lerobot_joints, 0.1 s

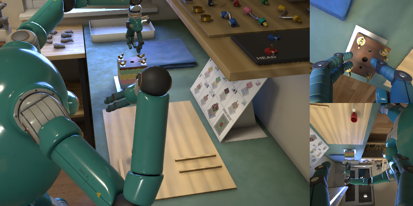R joints 41 66 39 128 131 -102 -105, 302 -243 333, 8 76 -64, -100 10 -1, 126, tips 0 -75 146, 12 74 147, -12 74 147. L joints 116 79 -96 69 -73 86 -69, 576 439 183, -1 3 -100, 14 -99 -3, 36, tips 0 28 145, 12 -26 146, -12 -26 147. Torso joints 420. Base. Camera -23 -1096 877, 35 78 -52, 91 -42 0
{"right_j1.pos": 40.7, "right_j2.pos": 65.6, "right_j3.pos": 38.8, "right_j4.pos": 128.1, "right_j5.pos": 130.9, "right_j6.pos": -101.8, "right_j7.pos": -105.4, "right_grip.pos": 100, "right_thumb_x.pos": 0.0, "right_thumb_y.pos": -74.9, "right_thumb_z.pos": 145.6, "right_index_x.pos": 11.5, "right_index_y.pos": 73.7, "right_index_z.pos": 146.7, "right_middle_x.pos": -11.5, "right_middle_y.pos": 73.7, "right_middle_z.pos": 146.7, "left_j1.pos": 115.7, "left_j2.pos": 78.8, "left_j3.pos": -95.9, "left_j4.pos": 68.7, "left_j5.pos": -73.0, "left_j6.pos": 86.4, "left_j7.pos": -69.1, "left_grip.pos": 29, "left_thumb_x.pos": 0.0, "left_thumb_y.pos": 27.5, "left_thumb_z.pos": 145.1, "left_index_x.pos": 11.5, "left_index_y.pos": -25.7, "left_index_z.pos": 146.5, "left_middle_x.pos": -11.5, "left_middle_y.pos": -25.7, "left_middle_z.pos": 146.7, "t1.pos": 420.1, "forward.pos": 0.0, "left.pos": 0.0, "turn_left.pos": 0.0}

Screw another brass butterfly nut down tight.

{"right_j1.pos": 41.0, "right_j2.pos": 66.1, "right_j3.pos": 39.0, "right_j4.pos": 128.0, "right_j5.pos": 131.3, "right_j6.pos": -101.7, "right_j7.pos": -105.2, "right_grip.pos": 100, "right_thumb_x.pos": 0.0, "right_thumb_y.pos": -74.9, "right_thumb_z.pos": 145.6, "right_index_x.pos": 11.5, "right_index_y.pos": 73.6, "right_index_z.pos": 146.8, "right_middle_x.pos": -11.5, "right_middle_y.pos": 73.6, "right_middle_z.pos": 146.8, "left_j1.pos": 118.5, "left_j2.pos": 79.9, "left_j3.pos": -99.0, "left_j4.pos": 71.4, "left_j5.pos": -71.7, "left_j6.pos": 86.4, "left_j7.pos": -45.2, "left_grip.pos": 29, "left_thumb_x.pos": 0.0, "left_thumb_y.pos": 27.7, "left_thumb_z.pos": 145.1, "left_index_x.pos": 11.5, "left_index_y.pos": -25.8, "left_index_z.pos": 146.4, "left_middle_x.pos": -11.5, "left_middle_y.pos": -25.9, "left_middle_z.pos": 146.6, "t1.pos": 417.6, "forward.pos": 0.0, "left.pos": 0.0, "turn_left.pos": 0.0}
